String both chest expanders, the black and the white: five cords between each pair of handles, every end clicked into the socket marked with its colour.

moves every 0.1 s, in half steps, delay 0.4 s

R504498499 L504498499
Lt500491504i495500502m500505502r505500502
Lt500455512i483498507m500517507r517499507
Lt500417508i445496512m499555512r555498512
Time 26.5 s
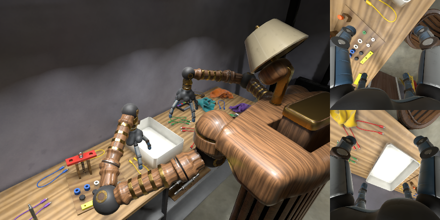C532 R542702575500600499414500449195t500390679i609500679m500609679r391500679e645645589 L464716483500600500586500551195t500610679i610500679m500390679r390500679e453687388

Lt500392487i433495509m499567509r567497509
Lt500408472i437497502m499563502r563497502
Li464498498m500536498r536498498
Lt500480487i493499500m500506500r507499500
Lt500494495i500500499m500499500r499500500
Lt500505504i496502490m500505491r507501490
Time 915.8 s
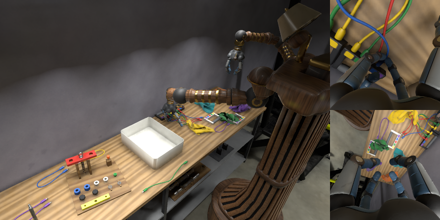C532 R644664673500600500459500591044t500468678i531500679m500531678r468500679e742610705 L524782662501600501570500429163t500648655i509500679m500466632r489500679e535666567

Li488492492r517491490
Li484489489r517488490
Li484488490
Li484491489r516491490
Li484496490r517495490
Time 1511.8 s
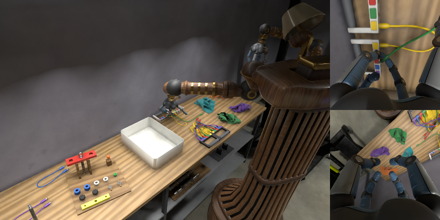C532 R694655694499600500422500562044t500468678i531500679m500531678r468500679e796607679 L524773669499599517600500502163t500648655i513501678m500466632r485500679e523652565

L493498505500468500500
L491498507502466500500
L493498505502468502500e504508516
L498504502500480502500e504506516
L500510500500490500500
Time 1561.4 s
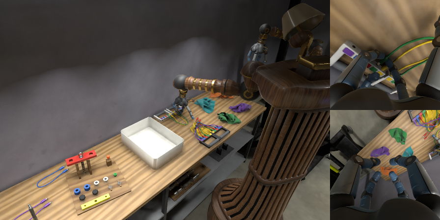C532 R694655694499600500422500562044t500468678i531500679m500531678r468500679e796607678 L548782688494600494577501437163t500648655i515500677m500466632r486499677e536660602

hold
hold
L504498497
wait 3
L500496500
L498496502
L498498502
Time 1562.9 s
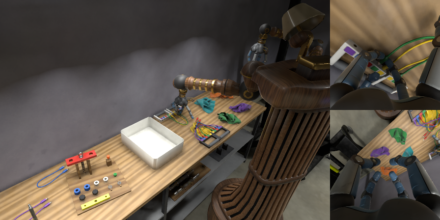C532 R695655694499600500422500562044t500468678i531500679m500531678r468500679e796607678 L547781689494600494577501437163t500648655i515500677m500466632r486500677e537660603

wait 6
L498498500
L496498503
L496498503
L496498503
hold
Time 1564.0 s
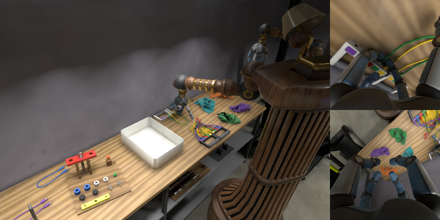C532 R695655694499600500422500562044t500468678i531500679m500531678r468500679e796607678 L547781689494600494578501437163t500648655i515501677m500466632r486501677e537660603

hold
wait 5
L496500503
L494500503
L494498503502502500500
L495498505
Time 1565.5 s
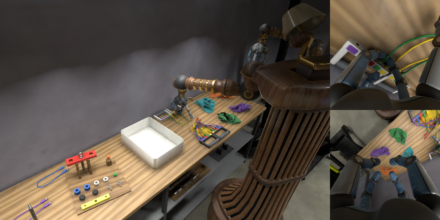C532 R695655694499600500422500562044t500468678i531500679m500531678r468500679e796607678 L546781690495600494577500436163t500648655i515504677m500466632r486505677e537661603

hold
hold
L494498503e508500513
L493498505500502500500
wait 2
L496500501
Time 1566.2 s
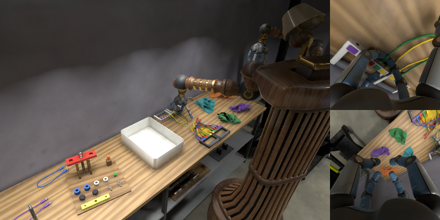C532 R695655694499600500422500562044t500468678i531500679m500531678r468500679e796607678 L546781690494600494577500436163t500648655i515504677m500466632r486505677e537661604

hold
hold
hold
hold
L492500501
L490500503
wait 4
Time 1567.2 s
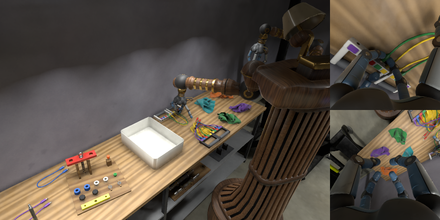C532 R695655694499600500422500562044t500468678i531500679m500531678r468500679e796607679 L545781691494600493577500436163t500648655i514505677m500466632r486507677e538660605

hold
hold
Lr515492491
hold
hold
L492500503
L490500503
L490500503
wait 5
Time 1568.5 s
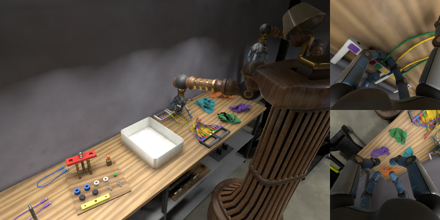C532 R695655694499600500422500562044t500468678i531500679m500531678r468500679e796607679 L545781691495600493577500436163t500648655i514505677m500466632r486508677e538661605

hold
L494500501499500504500
L496500501495500509500
L498500500493500509500
L500500500491500509500
L498500500491500509500
L498498502493500509500
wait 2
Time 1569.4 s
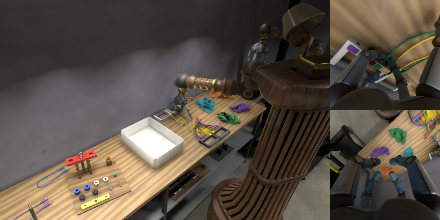C532 R695655694499600500422500562044t500468678i531500679m500531678r468500679e796607679 L545781691491599490577501436163t500648655i514504677m500466632r486507677e540660608

hold
hold
hold
hold
hold
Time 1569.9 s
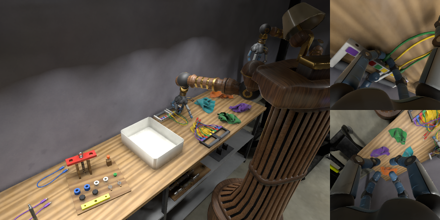C532 R695655694499600500422500562044t500468678i531500679m500531678r468500679e796607679 L545781691486598484577501436163t500648655i514503677m500466632r486505677e543660612

L498500502495500507500
L500500502491500509500
L500500502492500511500
L500500502492500511500
L500498502491500509500
L500498502493500507500
L498498500495500505500
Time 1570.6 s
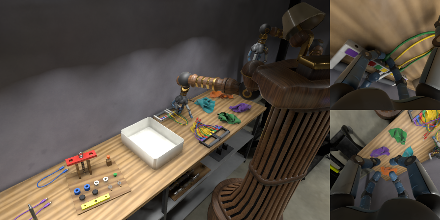C532 R695655694499600500422500562044t500468678i531500679m500531678r468500679e796607679 L545782691482596480576501436163t500648655i514502677m500466632r486505677e545660615

Le515498518
L498498500500500502500
L498498500
hold
hold
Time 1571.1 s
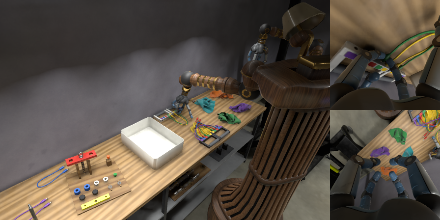C532 R695655694499600500422500562044t500468678i531500679m500531678r468500679e796607679 L545782691476593474576502435163t500648655i514502677m500466632r486504677e550661621

hold
L496498501
L494498503
L492498503
L493498505
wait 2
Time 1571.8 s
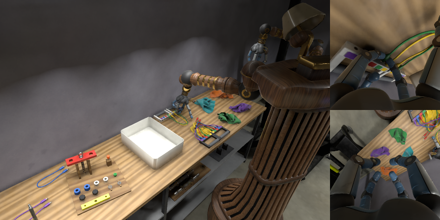C532 R695655694499600500422500562044t500468678i531500679m500531678r468500679e796607678 L545782691475593474576502435163t500648655i514502677m500466632r486504677e550659622

hold
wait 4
L498498498504506497500
L499498496506510497500
hold
L500498498502502500500
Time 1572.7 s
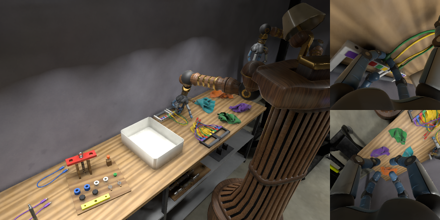C532 R695655694499600500422500562044t500468678i531500679m500531678r468500679e796607679 L545782692475593474576502435163t500648655i514504677m500466632r486505677e550660622

hold
hold
hold
hold
hold
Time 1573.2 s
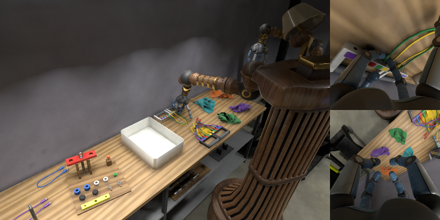C532 R695655694499600500422500562044t500468678i531500679m500531678r468500679e796607679 L545782691476594477573502432163t500648655i514502677m500466632r486503677e548659620

hold
hold
Li484498490r516497490
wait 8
L498498500
L496498503
hold
L497498505
hold
L494498503
L494498503
L495498505
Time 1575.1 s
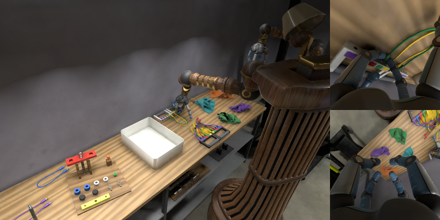C532 R695655694499600500422500562044t500468678i531500679m500531678r468500679e796607678 L545782691476594477573502432163t500648655i514503677m500466632r486505677e548659620

hold
hold
hold
hold
hold
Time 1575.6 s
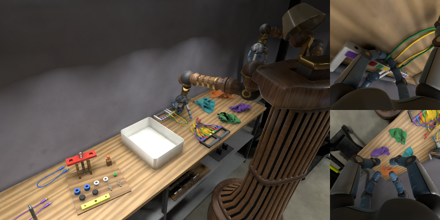C532 R695655694499600500422500562044t500468678i531500679m500531678r468500679e796607679 L544782692476594477573502432163t500648655i514505676m500466632r486506677e549659620

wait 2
L494498503502506500500
L494498503502508500500
L495498505502500502500
L495498507500494502500
L495498505500500500500
L494498503502506500500
L494498503502500502500
L495500505502494502500
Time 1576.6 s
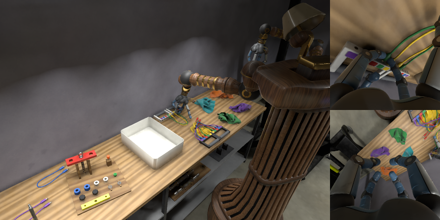C532 R695655694499600500422500562044t500468678i531500679m500531678r468500679e796607679 L544781692476594478572502431163t500648655i513505676m500466632r486507677e548659620

hold
L496500503500504500500
hold
hold
hold
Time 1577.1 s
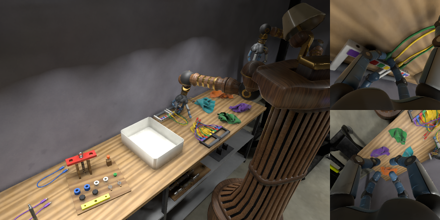C532 R695655694499600500422500562044t500468678i531500679m500531678r468500679e796607679 L544781693476594477573502432163t500648655i512504675m500466632r486507677e549660620

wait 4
L501500496
L505500493
L503500493
hold
hold
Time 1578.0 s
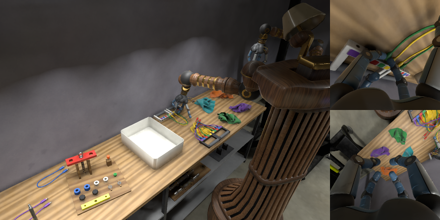C532 R695655694499600500422500562044t500468678i531500679m500531678r468500679e796607679 L544781693476594477572502431163t500648655i512504675m500466632r486507677e549660620

Li508500500r493500500
Lr492500500
Li508500500r492500500
Li508500501r494500501
Li502500500r497499502
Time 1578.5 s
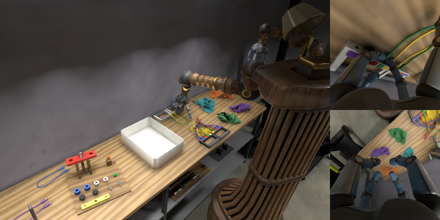C532 R695655694499600500422500562044t500468678i531500679m500531678r468500679e796607679 L544781692476594478572502430163t500648655i512501675m500466632r485503676e548659620

Li499500500r499498503
Lr503498501
Lr506498500
Lr507500499
Lr505501498
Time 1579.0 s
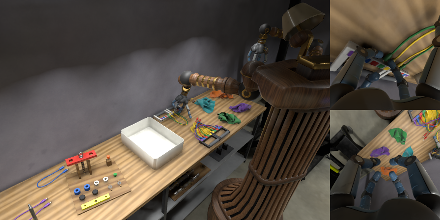C532 R695655694499600500422500562044t500468678i531500679m500531678r468500679e796607678 L544781692476594478572502430163t500648655i521501675m500466632r479503677e548659620

Lr503502497
Lr499503498
Lr495503499
Lr494502500
L505498493i499500501r497498502
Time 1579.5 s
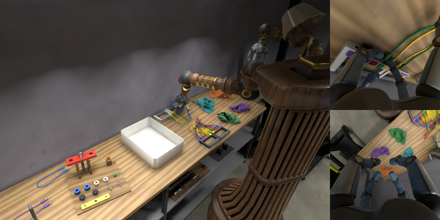C532 R695655694499600500422500562044t500468678i531500679m500531678r468500679e796607678 L544781692476594478572502431163t500648655i519501675m500466632r484502677e548659619

L512498486r499496503
L515498482r504494501
L517498479r505494500e497496496
L515498482505502493500r504497500e488494486
L512498486512502486500r500503500
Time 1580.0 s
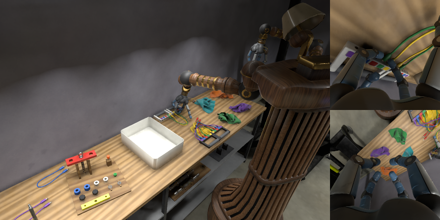C532 R695655694499600500422500562044t500468678i531500679m500531678r468500679e796607678 L545781691476594478572502430163t500648655i519501676m500466632r480503677e547659619

L504498487517502481500r498508500
L502498490521504477500r497507500
L501498492519504477500i500499502r499501501
L501498494513502482500i499499502r500497501
L502498498508502489500i499499502r501496501
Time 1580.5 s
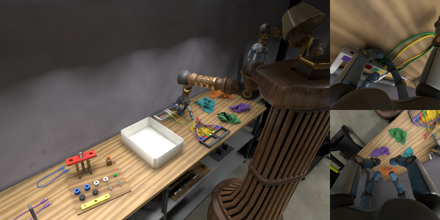C532 R695655694499600500422500562044t500468678i531500679m500531678r468500679e796607678 L549781688481597484571502430163t500648655i518501676m500466632r484500677e543657614

hold
hold
hold
hold
hold
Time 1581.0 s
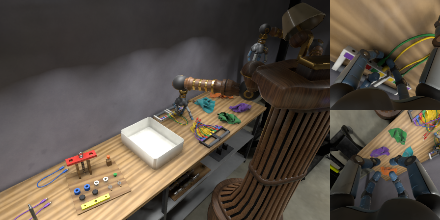C532 R694654694499600500422500562044t500468678i531500679m500531678r468500679e796607678 L549781687496600497569500428163t500648655i518500678m500466632r482502678e535659599

hold
hold
L499498494
L499498490500498500500
L501498492
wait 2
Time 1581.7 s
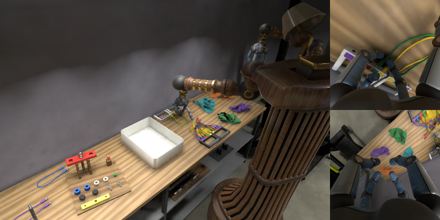C532 R694655694499600500422500562044t500468678i531500679m500531678r468500679e796607679 L549781687497600497569500428163t500648655i518500678m500466632r483501678e535660599

hold
Li492500499r508500499
L502498498
Li492500498r509500498
Li493500498r507500497
hold
Li492500497
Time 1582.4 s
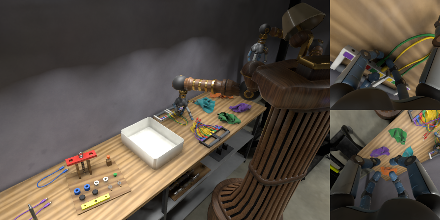C532 R694655694499600500422500562044t500468678i531500679m500531678r468500679e796607679 L549781686497600497570500429163t500648655i516500678m500466632r484500678e534659598

Li488500494r506500497
Li485500492
Li484500490
Li484500490
Li484500490r512500494
Lr515499492
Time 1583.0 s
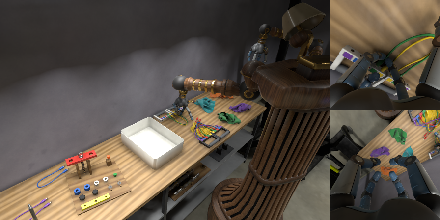C532 R695655694499600500422500562044t500468678i531500679m500531678r468500679e796607679 L549781686497600497570500429163t500648655i510500679m500466632r488500679e534659598

Lr515499491
L500500502r516499490
L499500506r517499490e509502517
L497500508500500502500
L495500507i483501490
L495498505r517497490
Li483497490r517494490
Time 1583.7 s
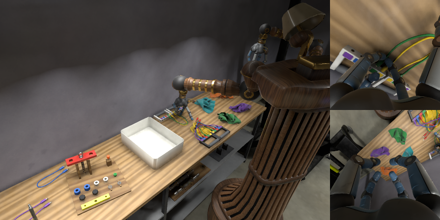C532 R694655694499600500422500562044t500468678i531500679m500531678r468500679e796607679 L549782686497600497570500429163t500648655i509500678m500466632r488500679e534660598

hold
hold
Li487497492r516497490
Li486497491r517497490
hold
hold
Lr516497490
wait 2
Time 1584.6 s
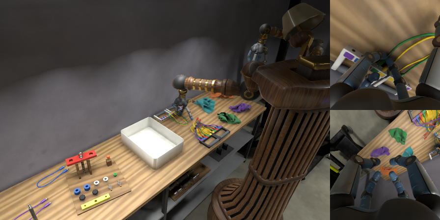C532 R695655694499600500422500562044t500468678i531500679m500531678r468500679e796607679 L548782687496600496570500429163t500648655i510503679m500466632r488504679e535659600

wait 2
L492498503
L487498506
L487498510
L488498512500500502500r515494491
L486498512i486492492r515492492
L483498511i486490492r514490492
L485498510
hold
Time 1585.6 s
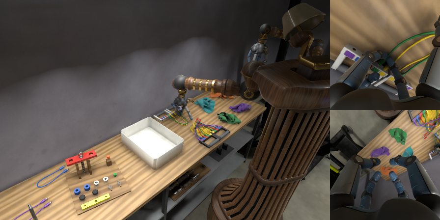C532 R695654694499600500422500562044t500468678i531500679m500531678r468500679e796607679 L547782688497600496570500429163t500648655i510507678m500466632r488508678e536660600

hold
L487498506
L483498507
L483498509
L484498513
L482498513
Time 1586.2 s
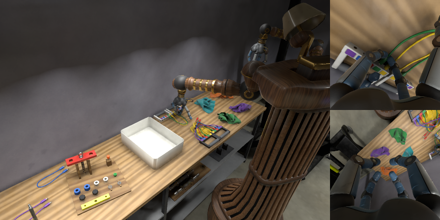C532 R695655694499600500422500562044t500468678i531500679m500531678r468500679e796607679 L546782689496600495570499428163t500648655i510509678m500466632r488509679e536660602

L481498509
hold
L483498509
hold
hold
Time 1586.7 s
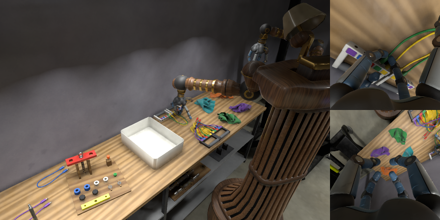C532 R695654694499600500422499562044t500468678i531500679m500531678r468500679e796607679 L545782690497600495570499429163t500648655i511511678m500466632r487512679e537661602

L481498507
L479498507
L479500509
L479500511
L479500509
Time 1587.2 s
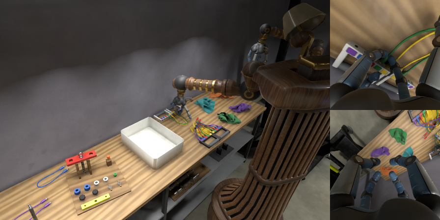C532 R695655694499600500422500562044t500468678i531500679m500531678r468500679e796607679 L545782690497600495570499429163t500648655i511511679m500466632r487512679e537661602

L477500507
L479500507
hold
L481500509
hold
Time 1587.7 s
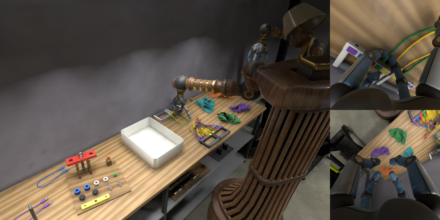C532 R695655694499600500422499562044t500468678i531500679m500531678r468500679e796607679 L545782690497600495570499429163t500648655i512512679m500466632r487514678e537661602

hold
L492500499
L501500492e498492500
L508500489
L512500488
L509500491
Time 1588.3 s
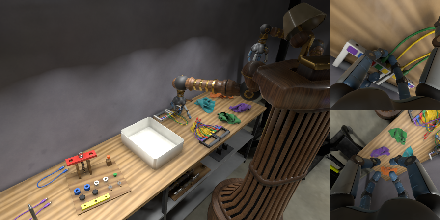C532 R695655694499600500422499562044t500468678i531500679m500531678r468500679e795607679 L544781691497600495570499429163t500648655i512512679m500466632r487515678e537662603

hold
Lr515497491
Li484499491
Li503500500r497498500
Li506500500r494498500
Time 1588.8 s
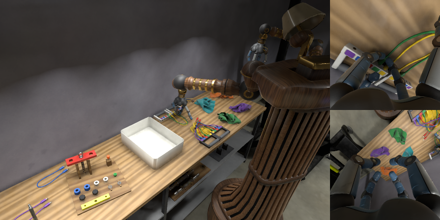C532 R694655694499600500422500562044t500468678i531500679m500531678r468500679e795607679 L547781688496600496570500429163t500648655i512500680m500466632r487502679e535659601

Li508500501r492497501
Li507500501r492496501
Li501500501r493495502
Li497500501r496494503
Li492500499r503493501
Li492500499r508492499
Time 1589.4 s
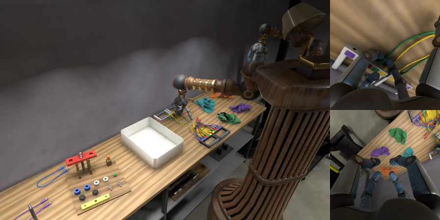C532 R695655694499600500422500562044t500468678i531500679m500531678r468500679e796607679 L547781688496600496570500429163t500648655i516499679m500466632r485501678e535659601

hold
Li501500500r508494498
Li503500499r507495498
Li508500501r507496497
Li507500501r505497496
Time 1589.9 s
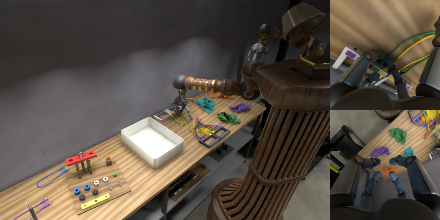C532 R695655694499600500422500562044t500468678i531500679m500531678r468500679e796607679 L547781688496600496570500429163t500648655i512499679m500466632r485499679e535659600

Li505500500r498498499
L502500502i502500501r493498501
L504500497i499499501r492499501
L507498493i492499499r491499502
L507498491i492500499r491500503
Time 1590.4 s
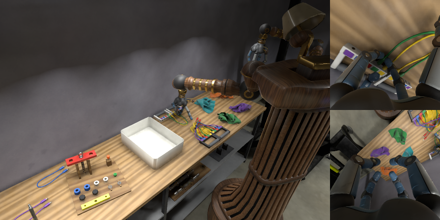C532 R694655694499600500422500562044t500468678i531500679m500531678r468500679e796607679 L547781688496600496570500429163t500648655i517499680m500466632r489499678e535659600

L507500491i493501499r494501504
Li500501500r501502502
Li503500501r506502500
L502498498i504500501
Li504500500r504500498
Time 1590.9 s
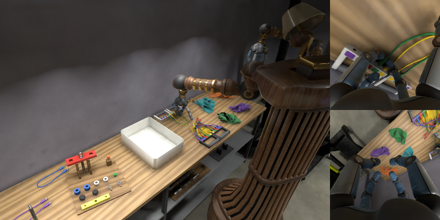C532 R695655694499600500422500562044t500468678i531500679m500531678r468500679e796607679 L548781687496600496570500428163t500648655i512499679m500466632r481499679e535659600

Li508501501r504499497
Lr503499497
Li503500500r503498497
Lr501498498
Li498500500r500499500
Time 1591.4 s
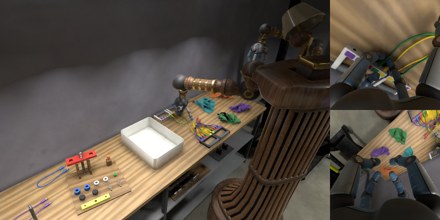C532 R694655694499600500422500562044t500468678i531500679m500531678r468500679e796607679 L548781687496600496570500429163t500648655i513499679m500466632r484501680e535659599

Lr497500502
Li498500500r497501503
L503498495i497500500
L505498493502502500500i499500500r500501501
L505498495
Li501500500r500501500
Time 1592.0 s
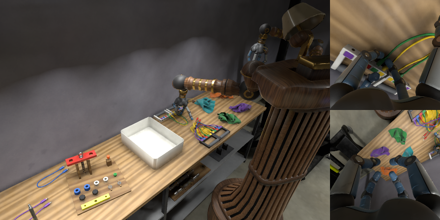C532 R694655694499600500422500562044t500468678i531500679m500531678r468500679e796607679 L548781687496600496570500429163t500648655i516500679m500466632r486499678e535659599

Li502500500
hold
Li490500496r510500496
hold
hold
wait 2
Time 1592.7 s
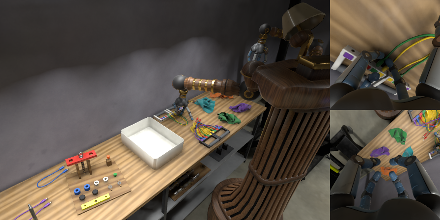C532 R694655694499600500422500562044t500468678i531500679m500531678r468500679e796607679 L549781686496600497569501428163t500648655i516500679m500466632r485500679e534659599

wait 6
L498500502
L495502505
L493500507i492500496
L493498505498500500500i487499494
L495498505r508497496
L496500503i486495493r514494493
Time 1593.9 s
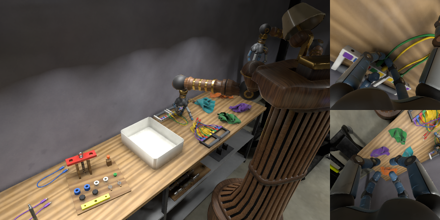C532 R694655694499600500422500562044t500468678i531500679m500531678r468500679e796607679 L549782686496600497569501428163t500648655i512500678m500466632r488500679e535659599

Li484492490r516491491
Li483489489r517489490
Li484492490r517492490
Li483497490r517496490
hold
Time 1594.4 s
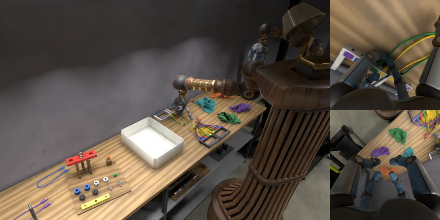C532 R695655694499600500422500562044t500468678i531500679m500531678r468500679e796607679 L548782688496600496569500428163t500648655i510503679m500466632r488503679e535660600

Lr517496490
hold
Li483495490r516494490
hold
hold
